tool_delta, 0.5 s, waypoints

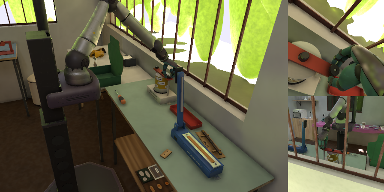R 184 607 1330, -1 100 -1, 94 1 35, 32, tips 15 23 124, 24 70 126, 6 70 125, -10 41 65, -22 40 58. Base. Camera 803, 2 50 87, 100 -3 0

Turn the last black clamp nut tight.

R501501496499499375499t500500500i500501500m500500500r500499501l501499502
